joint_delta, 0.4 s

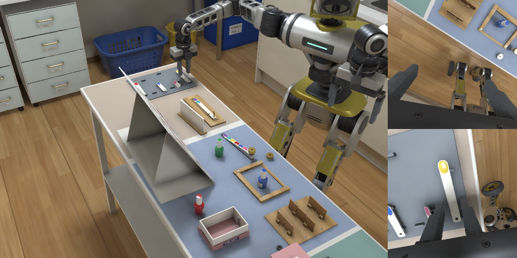R joints 101 120 -108 109 -98 84 -82, 196 -560 41, 0 0 -100, -95 31 0, 28. L joints -19 136 36 107 -47 85 -142, 375 256 302, 0 0 -100, 0 -100 0, 110. Torso joints 368. Base. Camera 1351 576 950, -58 -54 -61, -68 73 -1

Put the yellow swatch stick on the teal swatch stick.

R492491461489491455503500
